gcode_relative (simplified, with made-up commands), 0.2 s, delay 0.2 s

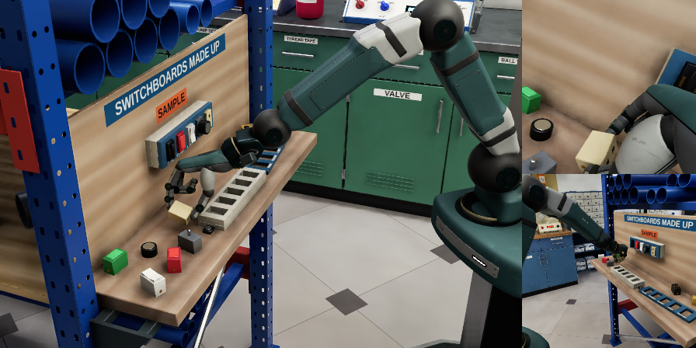R 695 -131 912, 44 19 -88, 76 -60 25, 22, tips 15 21 124, 15 70 125, 7 45 63. Base. Camera 909 936 1551, -30 -83 -47, -94 34 -1

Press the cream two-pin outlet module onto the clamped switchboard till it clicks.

G91 G1 X2.8 Y0.0 Z-0.4 A-5.8 B2.2 C4.6 S6.9
